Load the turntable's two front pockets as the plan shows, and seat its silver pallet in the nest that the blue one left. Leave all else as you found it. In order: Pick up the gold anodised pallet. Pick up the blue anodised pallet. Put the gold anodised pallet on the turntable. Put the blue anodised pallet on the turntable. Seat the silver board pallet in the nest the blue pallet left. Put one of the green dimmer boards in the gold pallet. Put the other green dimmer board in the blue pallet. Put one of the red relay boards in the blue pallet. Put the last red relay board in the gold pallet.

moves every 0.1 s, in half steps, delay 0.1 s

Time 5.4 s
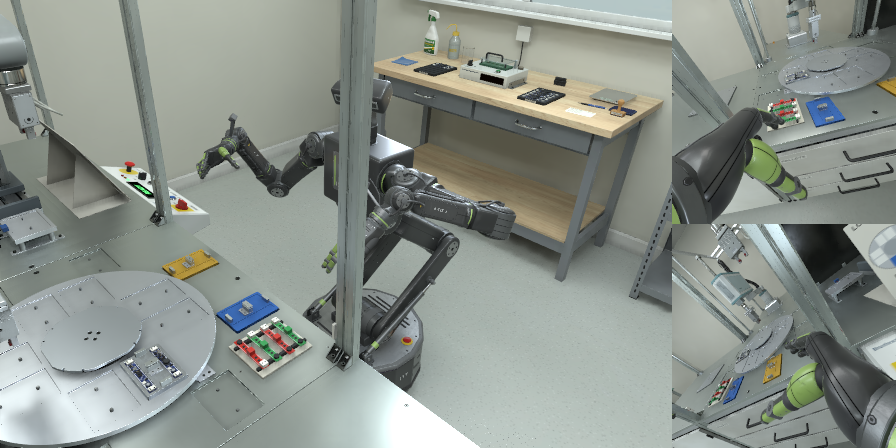C531 R402697665537524410408497462096t515488623i521606624m504606625r487607622l472604602e444749742 L507703543460591510558516580096t515512623i523394624m506394625r490460566l479461560e613686568

L546532485500490494500e531506532
L543528488501490496500e529510532
L538526490501492498500e525510530
L530522494503494499500e523512525
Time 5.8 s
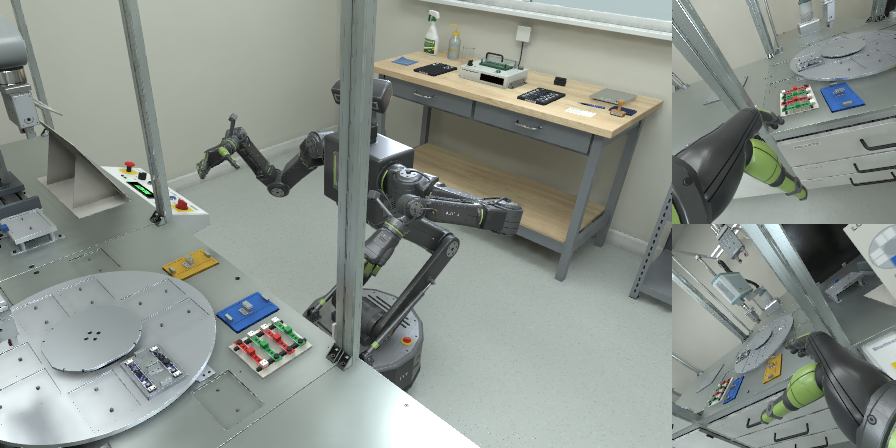C531 R402697665537524410408497462096t515488623i521606624m504606625r487607622l472604602e445749742 L517710539463593507552515584096t515512623i523394624m506394625r490460566l479461560e620688575

L525520496503496499500e517516519
L518516498502496501500e513512517
L511512498e509506512
L507506498502498501500e504504506
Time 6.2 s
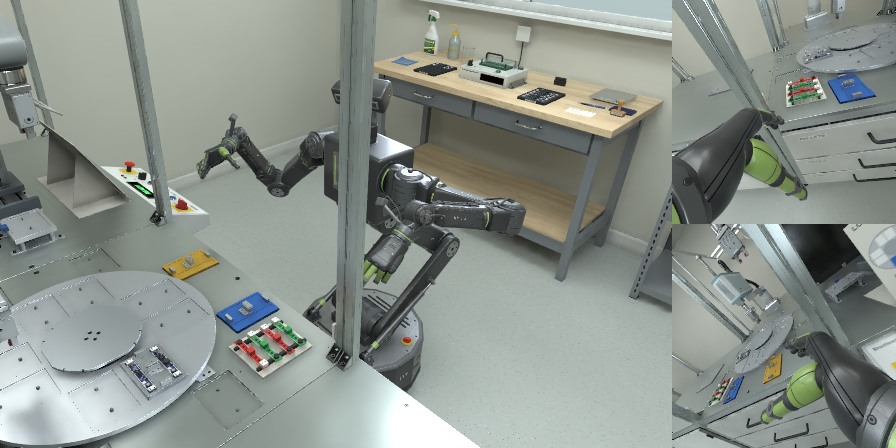C531 R402697665537524410408497462096t515488623i521606624m504606625r487607622l472604602e444749742 L523715538462592507549514586096t515512623i523394624m506394625r490460566l479461560e624690580

L503502499
hold
hold
hold
